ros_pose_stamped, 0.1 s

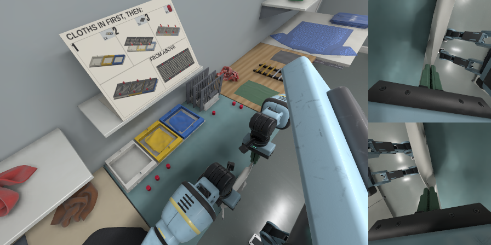R 337 -156 144, -15 10 -98, 99 0 -15, 2. L 337 66 143, -14 -9 -99, -99 0 14, 2. Base. Camera 281 257 821, 50 -42 -76, -72 -69 -9
right_pose: {position: {x: 0.3371, y: -0.1564, z: 0.1436}, orientation: {x: -0.708, y: -0.700, z: 0.017, w: 0.088}}
right_gripper: {position: 0.0024}
left_pose: {position: {x: 0.3366, y: 0.0663, z: 0.1426}, orientation: {x: 0.708, y: -0.702, z: -0.018, w: 0.079}}
left_gripper: {position: 0.0024}
base: {forward: 0.0000, left: 0.0000, turn_left: 0.000}

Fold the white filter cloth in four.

right_pose: {position: {x: 0.3574, y: -0.1560, z: 0.1208}, orientation: {x: -0.709, y: -0.700, z: 0.015, w: 0.085}}
right_gripper: {position: 0.0007}
left_pose: {position: {x: 0.3569, y: 0.0666, z: 0.1194}, orientation: {x: 0.708, y: -0.702, z: -0.018, w: 0.079}}
left_gripper: {position: 0.0008}
base: {forward: 0.0002, left: 0.0000, turn_left: 0.000}
